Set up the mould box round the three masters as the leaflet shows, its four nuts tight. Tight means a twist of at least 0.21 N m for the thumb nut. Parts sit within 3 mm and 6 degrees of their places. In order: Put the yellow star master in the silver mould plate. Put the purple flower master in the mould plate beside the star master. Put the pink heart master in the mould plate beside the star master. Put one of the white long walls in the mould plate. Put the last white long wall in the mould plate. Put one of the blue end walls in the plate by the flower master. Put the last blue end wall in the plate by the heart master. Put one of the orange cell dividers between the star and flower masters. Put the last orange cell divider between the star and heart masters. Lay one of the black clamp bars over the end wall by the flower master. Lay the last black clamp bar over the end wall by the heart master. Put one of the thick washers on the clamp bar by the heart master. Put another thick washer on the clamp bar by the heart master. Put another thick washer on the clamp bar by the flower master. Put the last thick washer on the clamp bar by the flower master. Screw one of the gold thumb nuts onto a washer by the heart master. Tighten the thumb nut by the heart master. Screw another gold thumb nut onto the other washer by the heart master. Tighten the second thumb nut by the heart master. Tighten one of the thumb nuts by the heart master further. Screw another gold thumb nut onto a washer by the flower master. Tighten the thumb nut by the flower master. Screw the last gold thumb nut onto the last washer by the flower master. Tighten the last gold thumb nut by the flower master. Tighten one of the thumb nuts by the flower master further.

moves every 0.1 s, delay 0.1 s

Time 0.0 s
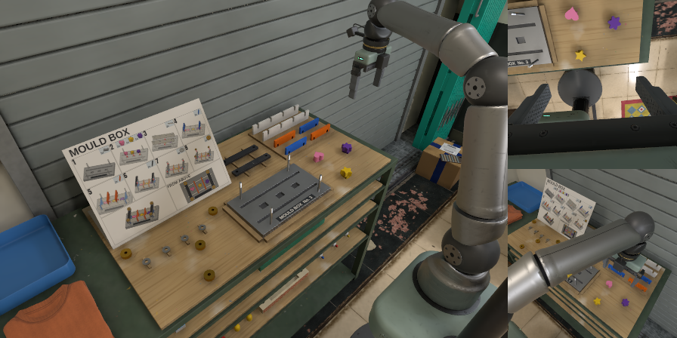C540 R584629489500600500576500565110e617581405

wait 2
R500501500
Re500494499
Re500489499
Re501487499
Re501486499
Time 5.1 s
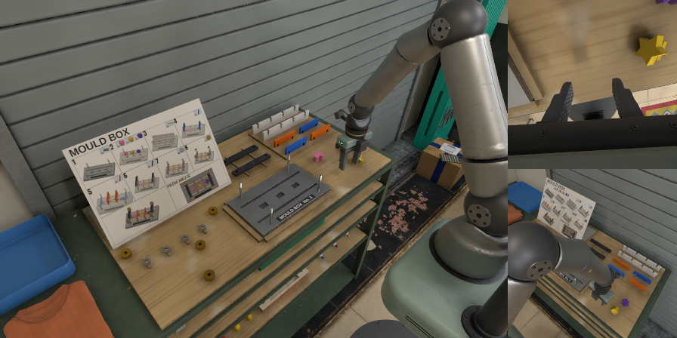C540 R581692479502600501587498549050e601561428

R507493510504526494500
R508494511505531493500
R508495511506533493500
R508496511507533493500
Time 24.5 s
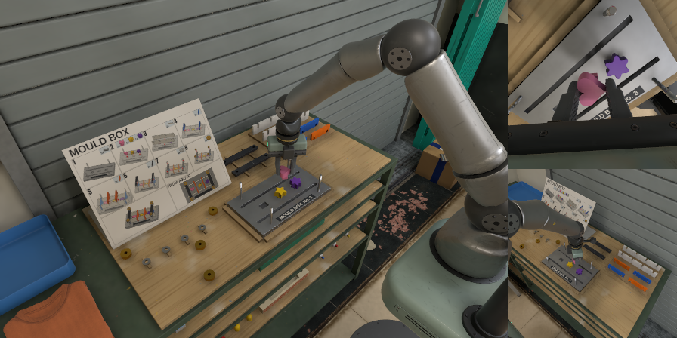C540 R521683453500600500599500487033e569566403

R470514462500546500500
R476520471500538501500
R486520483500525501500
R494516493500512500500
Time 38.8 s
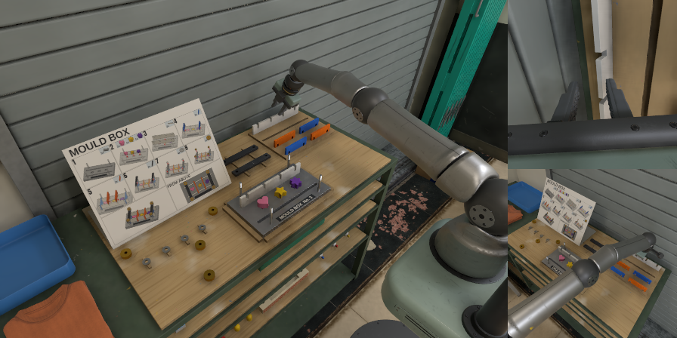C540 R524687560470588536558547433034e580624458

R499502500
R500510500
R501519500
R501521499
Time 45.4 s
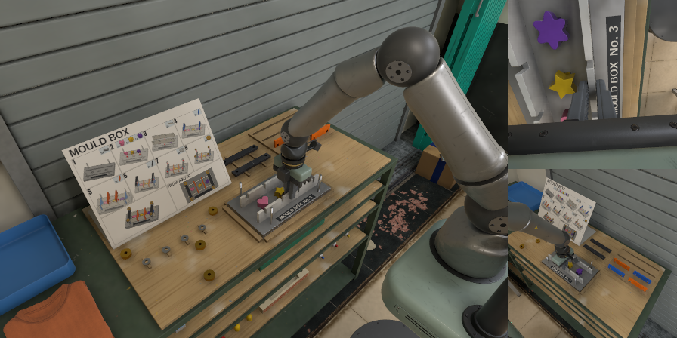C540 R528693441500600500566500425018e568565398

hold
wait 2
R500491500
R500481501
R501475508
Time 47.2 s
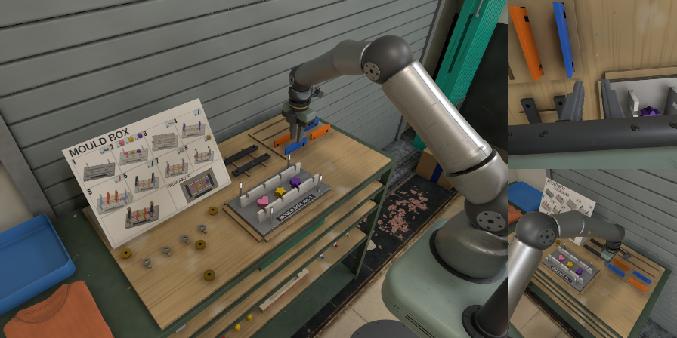C540 R538682502501600500566499425021e571579428

R505519532
R503517519
R501514509
R500508503
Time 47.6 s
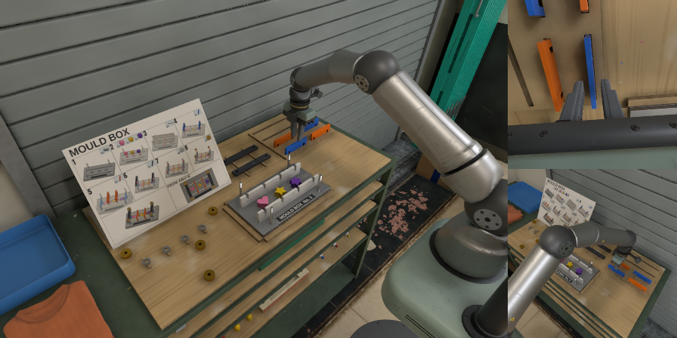C540 R540690514500600500566500425021e572591439

hold
hold
hold
hold
R501507500
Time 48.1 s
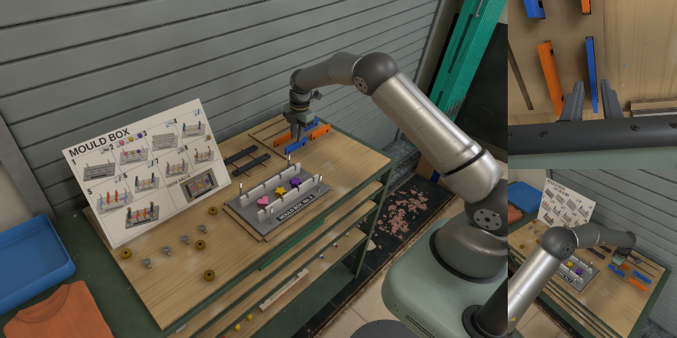C540 R540691515500600500566500425021e571593440

R501515500
R500517499
R500514499
R500508500
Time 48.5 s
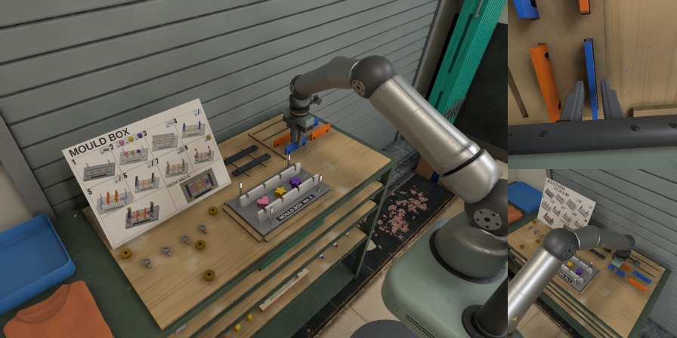C540 R540697514500600500566500425021e571595441

hold
hold
R500500500500500500479
R500500500
hold
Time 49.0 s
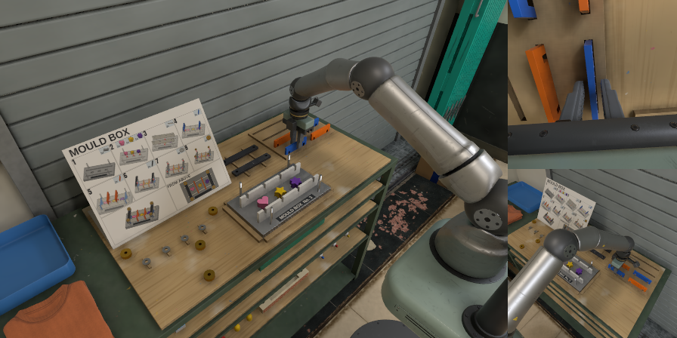C540 R540698515500600500566500425009e571596441

hold
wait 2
R500491500
R501482498500498500500
R505476489500489500500
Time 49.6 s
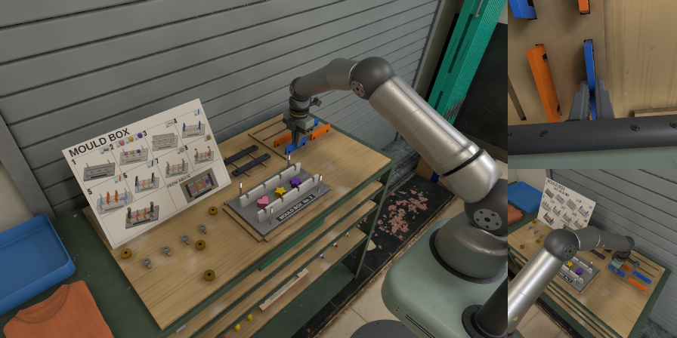C540 R540697515500600500566500425007e571595441

R510475479500479500500
R512476471500471500500
R512480465499465500500
R510483462499463499500
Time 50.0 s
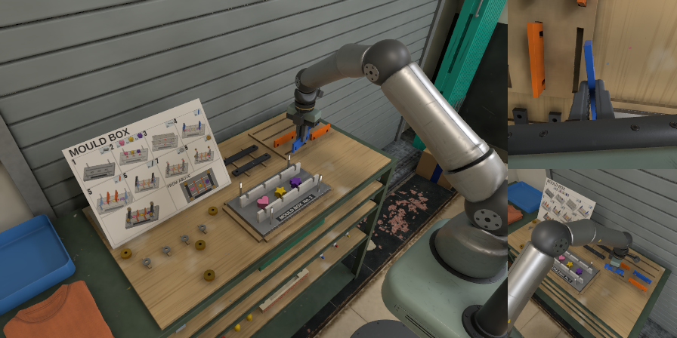C540 R544685504500600501588501453007e578578432

R507485462500463499500
R503488462500463500500
R500490462499463500500
R497492461499464500500
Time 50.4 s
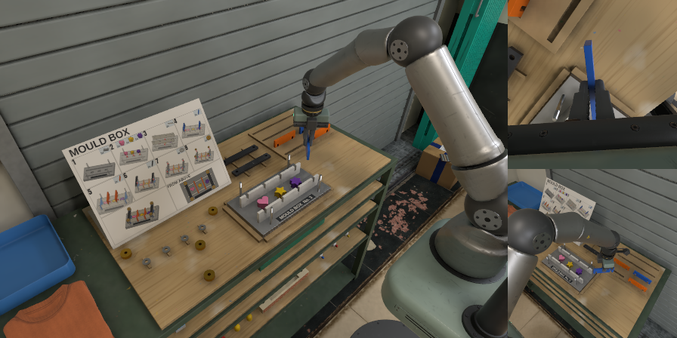C540 R547679487500600501600500509007e585565424

R493495460499465500500
R490499463500468499500
R489503468500474499500
R491507478500483500500
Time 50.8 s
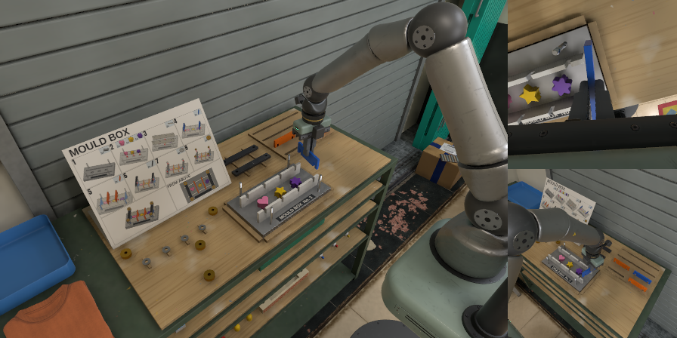C540 R543678471500600500583500556007e588560417

R495510489499492500500
R498507496499497500500
hold
hold
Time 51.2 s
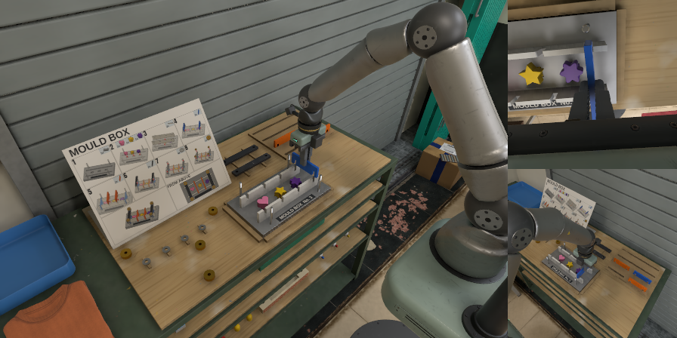C540 R541681466500600500575500566007e587561418

R500500500
hold
R500503500500500501500
R499507501
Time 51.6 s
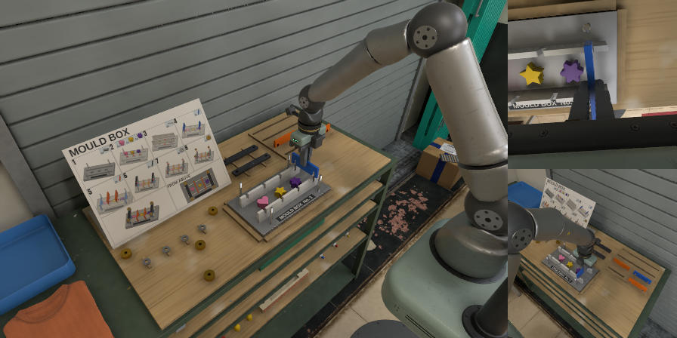C540 R541681466500600500575500566007e587561418

R500510501500501501500
R500510500
R500511500
R500512500
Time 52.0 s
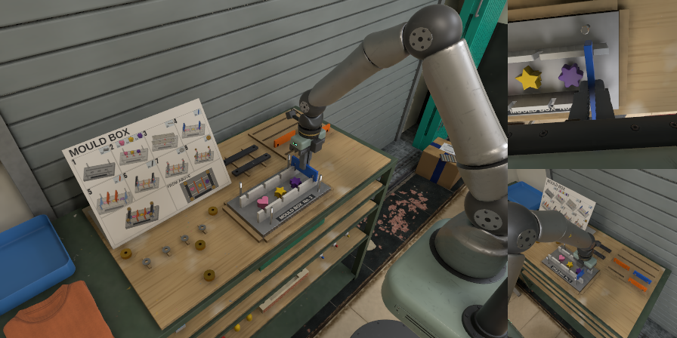C540 R541686466499600500576501565007e586563420

R500513500
R500512500
R500512500
R500510500
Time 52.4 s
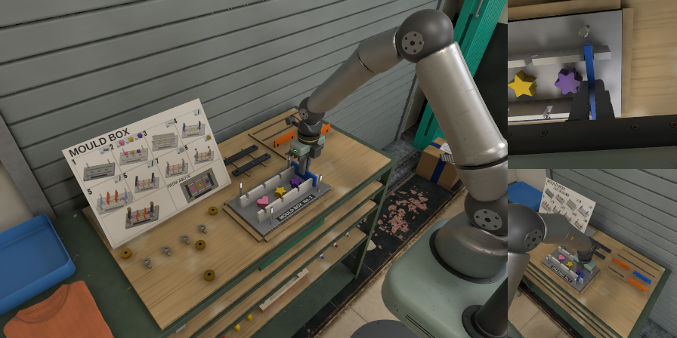C540 R541691466499600500576501565007e584565422

R500506500
hold
hold
R500501500501500500511
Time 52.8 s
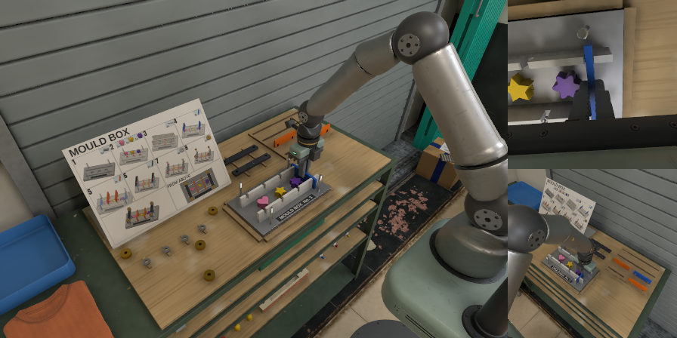C540 R541693466499600500576501565007e583566423

hold
hold
hold
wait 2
R500491500
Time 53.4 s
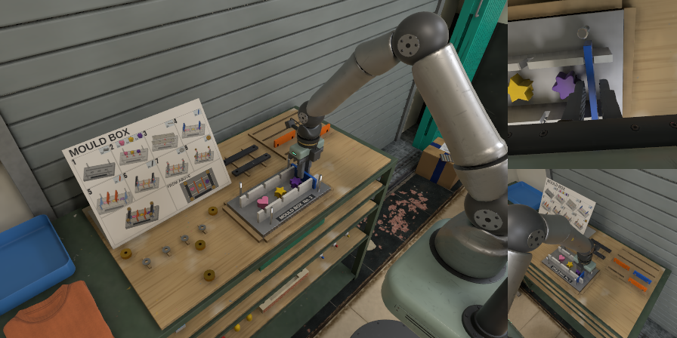C540 R541693466499600500576501565018e583566422

R500483501
R502483510500503500500
R504489522499509500506
R507493538499517501500
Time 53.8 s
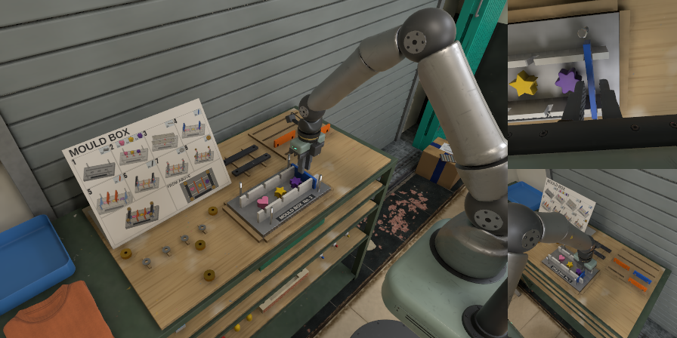C540 R542687469499600500578501562018e585564422

R509496551500525500500
R511498558501531500500
R511500559501534500500
R511501560500536501500
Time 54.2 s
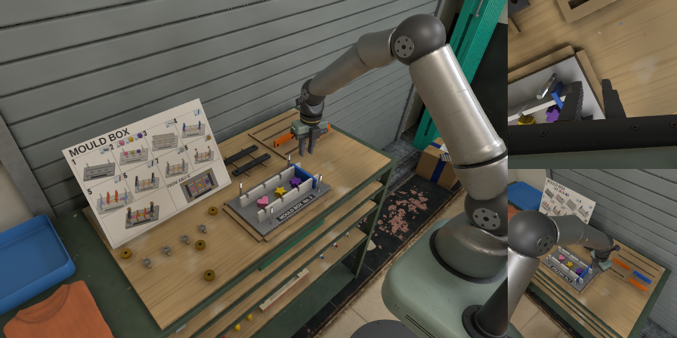C540 R546685492499600501596501527024e583572431

R511502560500537501500
R511503560501537501500
R511504560501537501500
R511505560500535501500
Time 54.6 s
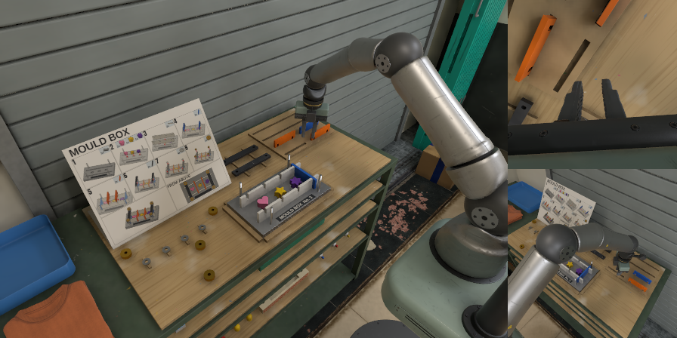C540 R550686515498600501597502477024e581583441

R510506558500532501500
R509506551501527501500
R508507543501521501500
R505507529501513501500
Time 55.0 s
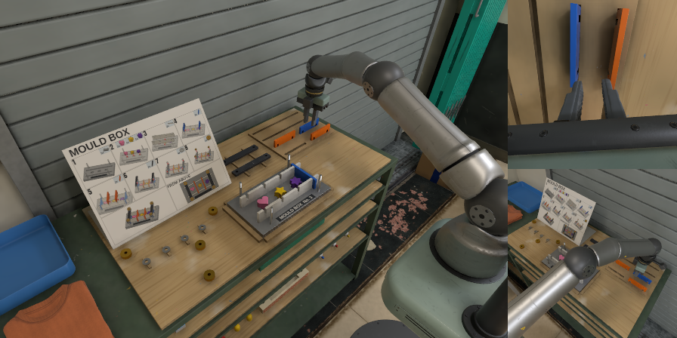C540 R555688540498600502575503434024e583607456

R503507518501506500500
R500503509
hold
hold
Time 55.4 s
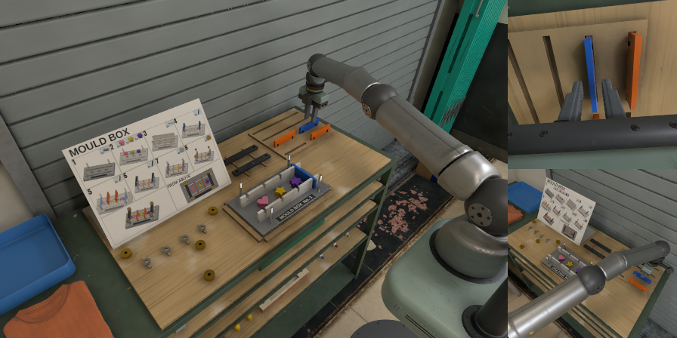C540 R557691549498600502566503425024e588624463

hold
R500508500
R501515500
R501517500
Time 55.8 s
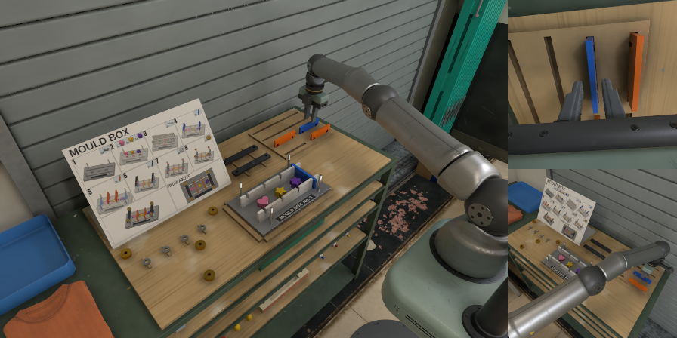C540 R557693549498600503566503425024e588625463

R500513500
R500508500
hold
hold
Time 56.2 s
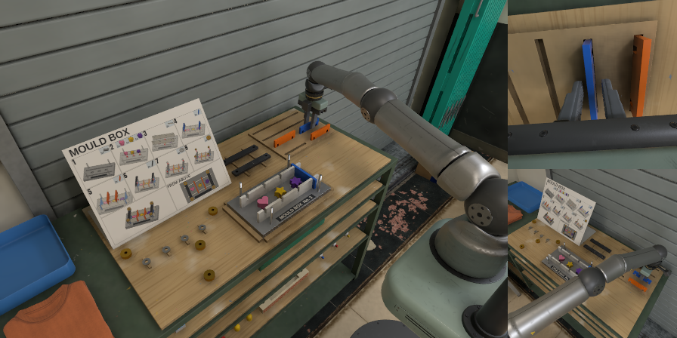C540 R557698549498600503566503425024e588627463

R500499500500500500476
hold
hold
hold
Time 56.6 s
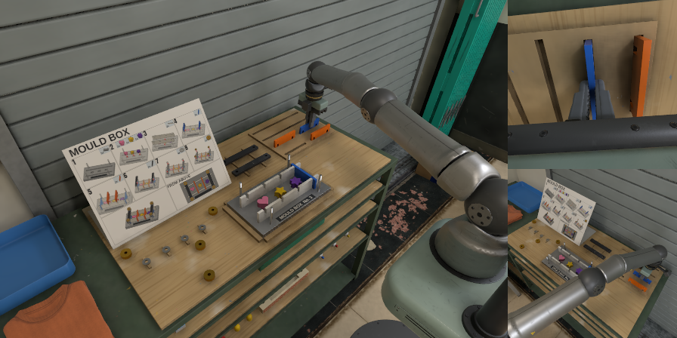C540 R557698549498600503566503425007e588627463

hold
hold
R499491500
R499481499
R498469492500496500500
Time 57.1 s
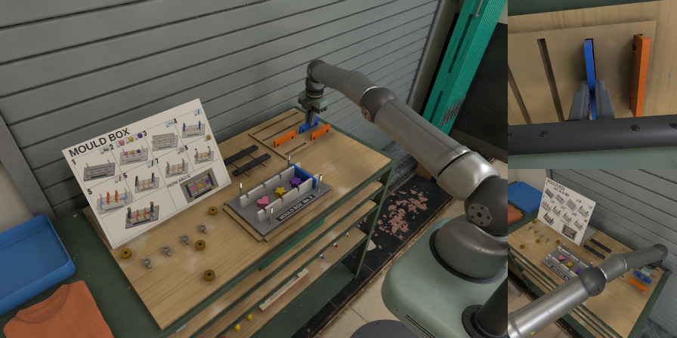C540 R557695549498600503566504425007e588626463

R497462484500490500500
R492461470500486499500
R489467457500484499500
R485473448500482499500
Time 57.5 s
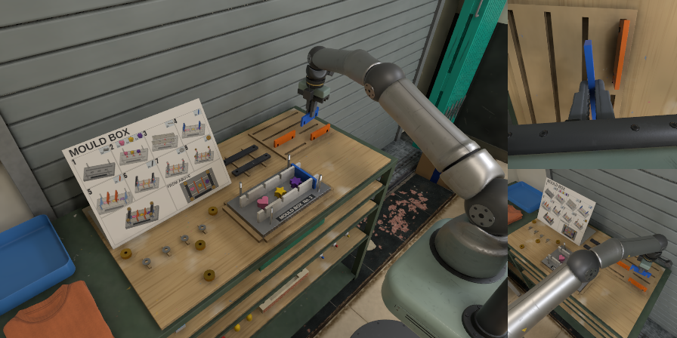C540 R554680539498600503577504436007e585606456

R484480446499481499500
R481487445499480499500
R480490444499480499500
R479492444499479499500
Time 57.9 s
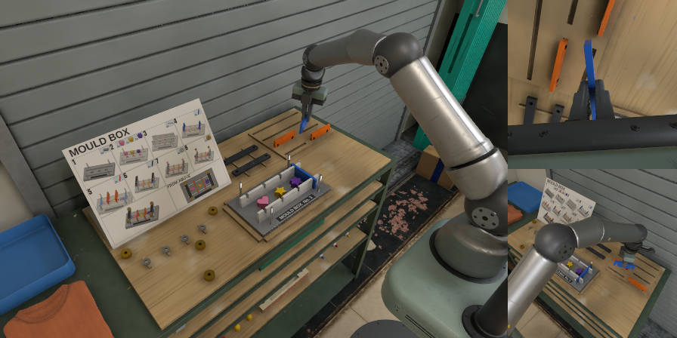C540 R546672515498600503593503462007e581581439

R478495445499479499500
R477497445500478499500
R475499445500478499500
R474500446499478499500
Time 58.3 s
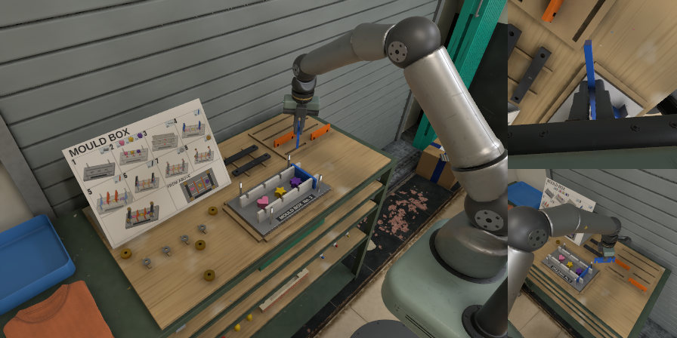C540 R535670487498600502600502499007e580567421

R474502447499478499500
R473503447499479499500
R472504448500480499500
R471506449500480500500
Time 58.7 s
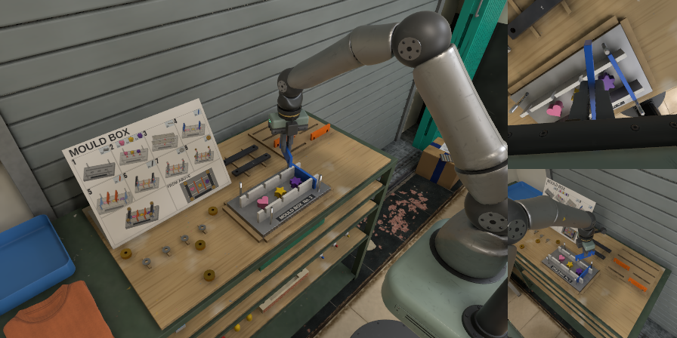C540 R524671467500600501596500528007e579563414

R470507449499481500500
R469510451499482500500
R469512453499483500500
R473512459500486500500
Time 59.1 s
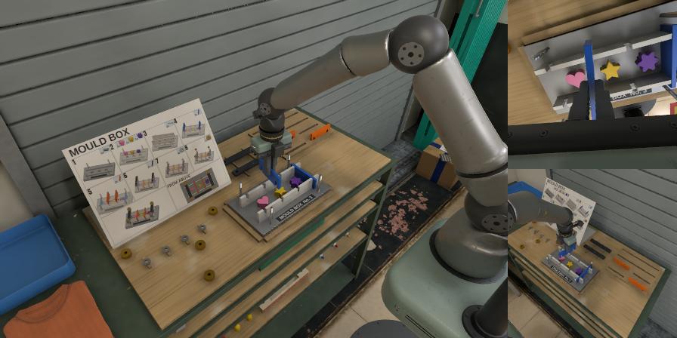C540 R509675442500600500582500557007e573564405

R478512468500490500500
R485512480500494500500
R491510489500496500500
R496506495
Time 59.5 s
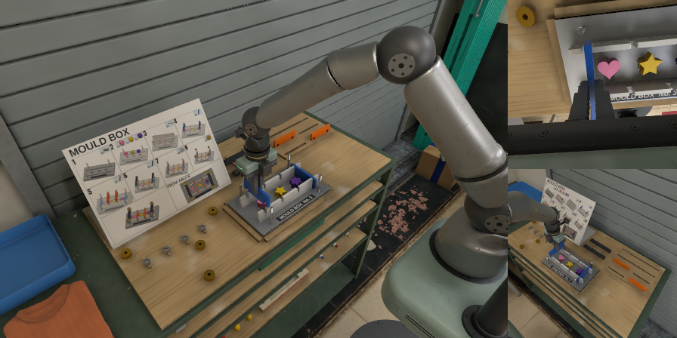C540 R502680432500600500576500565007e568566402

hold
hold
hold
R501503500
R501507500500500501500
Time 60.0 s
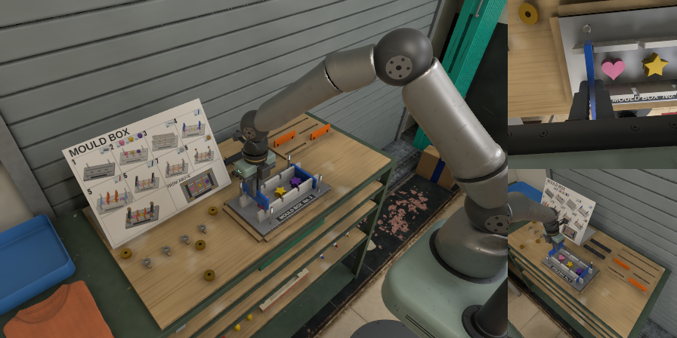C540 R502681431500600500575500566007e567567402

R500510500
R500510500
R500511500
R500512500
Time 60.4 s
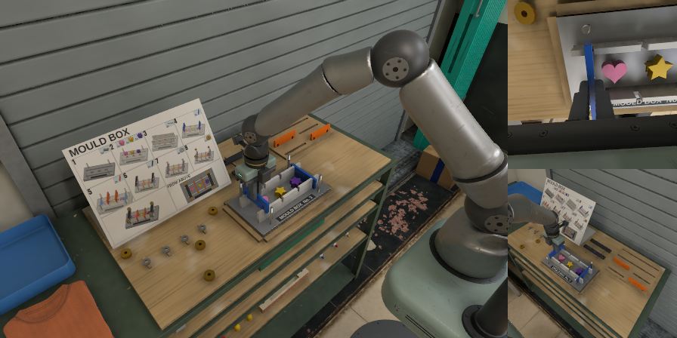C540 R502684431499600500575501566007e566568403

R500513500
R500513500
R500512500
R500510500
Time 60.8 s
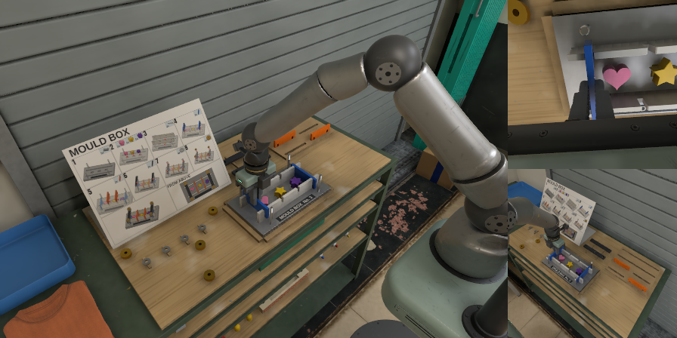C540 R502690431499600500575501566007e564571404

R500505500
hold
R500501500
hold
R500501500500500500511
hold
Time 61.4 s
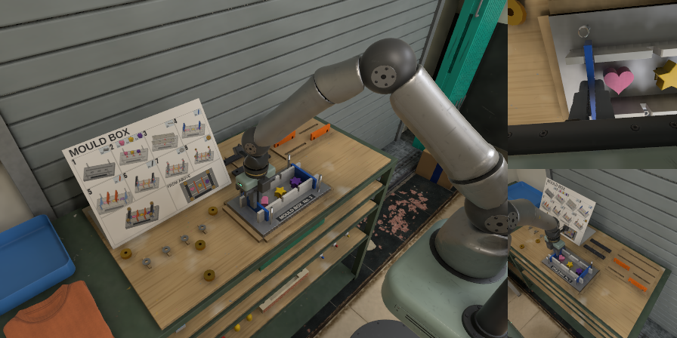C540 R502693431499600500575501566007e563572404

hold
hold
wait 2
R500491500
R501483502500501500500
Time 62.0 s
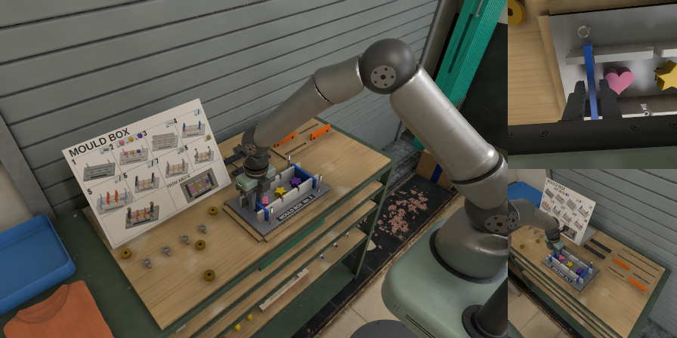C540 R502693431499600500575501566018e563572404

R503484510500504500500
R506489522500508500503
R511493538500514500500
R515495550500520500500
